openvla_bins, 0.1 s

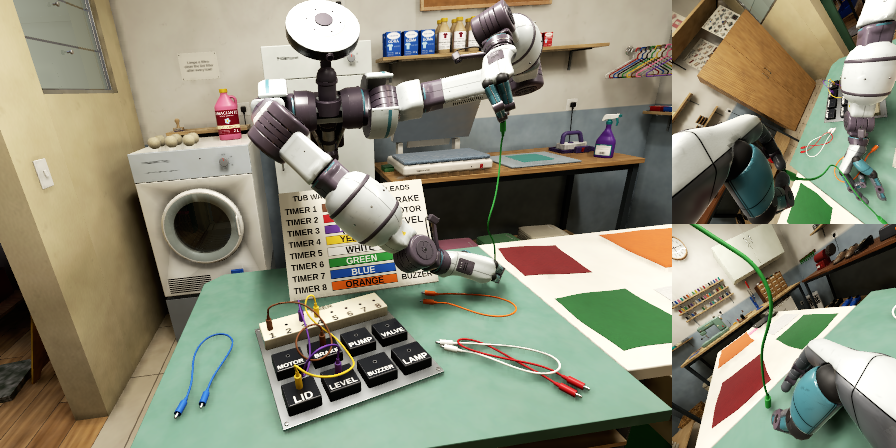R 411 122 1005, 55 17 81, 77 26 -58, 17, tips 21 32 153, 23 84 155, 9 54 93. L 397 -241 856, 34 92 21, 40 -35 85, 0, tips 25 -44 133, 27 -71 136, 9 -56 78. Base. Camera 536, -7 -93 -35

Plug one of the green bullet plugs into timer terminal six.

133 129 133 129 128 127 37 128 128 128 128 128 128 128 128 128 128 128 128 128 128 128 0 128 128 128 128 128 128 128 128 128 128 128 128
